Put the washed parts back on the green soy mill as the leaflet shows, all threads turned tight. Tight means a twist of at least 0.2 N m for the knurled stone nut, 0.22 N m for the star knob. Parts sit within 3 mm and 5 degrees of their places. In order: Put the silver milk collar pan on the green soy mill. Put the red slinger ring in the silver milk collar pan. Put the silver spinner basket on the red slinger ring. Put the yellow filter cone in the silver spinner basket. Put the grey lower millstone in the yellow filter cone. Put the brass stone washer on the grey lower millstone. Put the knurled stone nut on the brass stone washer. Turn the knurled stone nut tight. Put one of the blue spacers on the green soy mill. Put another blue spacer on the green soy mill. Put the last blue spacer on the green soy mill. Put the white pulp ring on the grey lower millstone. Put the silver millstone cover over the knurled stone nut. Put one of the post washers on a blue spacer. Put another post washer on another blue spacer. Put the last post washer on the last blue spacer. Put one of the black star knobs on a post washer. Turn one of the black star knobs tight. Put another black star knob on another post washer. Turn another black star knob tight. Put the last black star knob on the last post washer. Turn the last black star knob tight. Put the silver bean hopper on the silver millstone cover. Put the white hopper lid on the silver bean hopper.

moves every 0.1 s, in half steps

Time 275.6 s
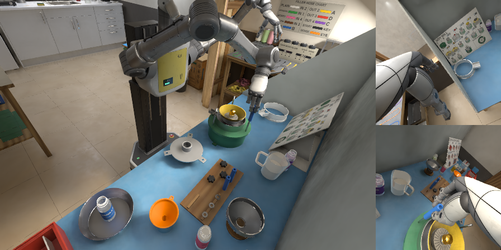C540 R586615417503600497454499411008t516538634i526563635m507562635r489547560e516530423 L628568547500600500426500567104t509510633i525388635m507387635r489387631e574577617

R498556500t497512496
R498558500t497513496e520528504
R496552500t497513496
R496540500t497513496
R496526500t497513496
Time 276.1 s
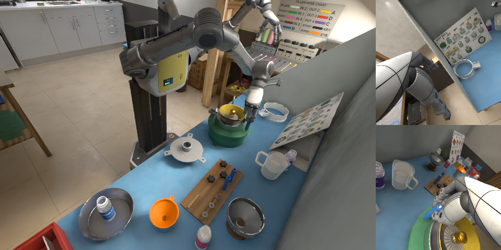C540 R586629417502600497454499411008t516538634i526562635m507562635r489547560e520536422 L628568547500600500426500567104t509510633i525388635m507387635r489387631e574577617

R496514500t497513496
R496506500t497513496
R496504500t497513496
Rt497513496
R496502500t497513496
